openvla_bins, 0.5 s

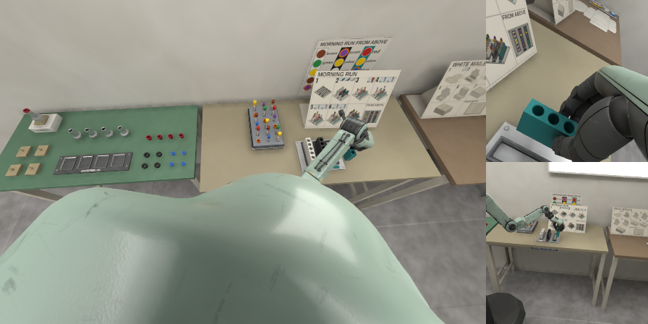R 514 -85 864, -1 27 96, 100 -7 2, 18, tips 20 36 148, 31 74 149, 9 74 150, -14 51 67. Base. Camera 853, 0 -43 -90

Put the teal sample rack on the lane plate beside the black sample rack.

104 131 152 129 128 129 7 128 128 128 128 128 128 128 128 128 128 128 128 128 128 128
